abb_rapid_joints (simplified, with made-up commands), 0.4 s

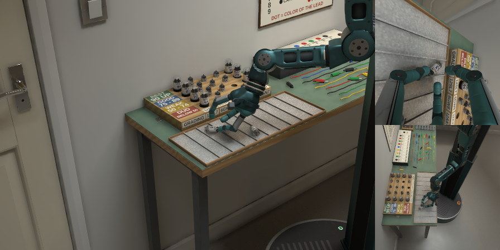R joints 17 -15 97 29 -66 37, 412 -69 52, 63 -31 -71, 10 -88 47, 37, tips 0 -27 152, 23 13 152, -23 13 153. Torso joints 824. Base. Camera 588 1357 859, -4 -87 -49, -100 8 -4
MoveAbsJ [17.4,-14.5,96.8,29.0,-65.7,37.1], v10, fine, tool0;
g_MoveTo 37.2;
Set_thumb [0.0,-27.4,152.0];
Set_index [23.2,13.4,152.4];
Set_middle [-22.9,13.2,152.5];
Set_torso [823.6];
Set_base [0.0,0.0,0.0];

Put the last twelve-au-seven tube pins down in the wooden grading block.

MoveAbsJ [18.1,-10.6,87.6,30.6,-61.6,33.1], v100, fine, tool0;
g_MoveTo 23.0;
Set_thumb [0.0,-21.1,150.0];
Set_index [14.3,8.3,149.4];
Set_middle [-13.9,8.1,149.5];
